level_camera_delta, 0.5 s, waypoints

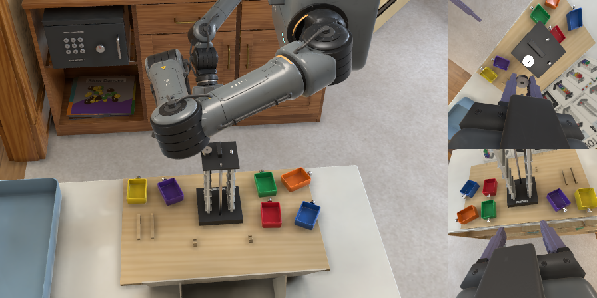R -21 1293 1358, 11 71 -70, -99 0 -16, 74. L -68 1147 1137, 17 98 12, 61 -1 -79, 25. Base. Camera 1449, 1 72 70, 100 -1 0

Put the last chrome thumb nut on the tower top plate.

R500500500 L603510525484467516475 B500500500
